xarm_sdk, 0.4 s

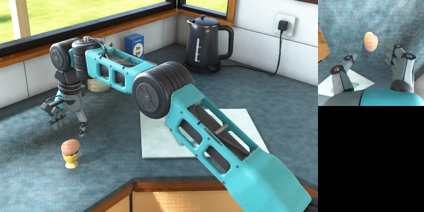R 693 11 129, 11 0 -99, 98 16 10, 65, tips 0 -41 122, 19 39 123, 0 39 123, -19 39 123. Camera -106 570 715, 57 -67 -47, -75 -66 2
arm.set_servo_cartesian([692.6, 11.2, 129.0, 174.0, 0.8, 99.3])
arm.set_gripper_position(523)
arm.move_thumb(0.0, -40.8, 121.9)
arm.move_index(19.3, 39.2, 123.0)
arm.move_middle(0.0, 39.2, 123.0)
arm.move_ring(-19.3, 39.2, 123.0)

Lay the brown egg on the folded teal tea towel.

arm.set_servo_cartesian([693.4, 12.5, 123.3, 174.3, 0.4, 97.3])
arm.set_gripper_position(527)
arm.move_thumb(0.0, -40.9, 121.8)
arm.move_index(19.3, 39.6, 123.0)
arm.move_middle(0.0, 39.6, 123.0)
arm.move_ring(-19.3, 39.6, 123.0)
